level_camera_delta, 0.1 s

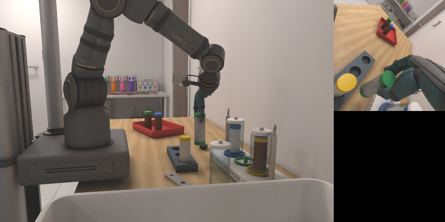R 109 164 875, 0 100 0, -7 0 100, 28, tips 13 19 104, 21 60 105, 6 60 105. Base. Camera 328, 0 16 99, 100 0 0

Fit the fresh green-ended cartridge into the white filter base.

R532496474500523500485t502527491i498485496m500486495 B500500500
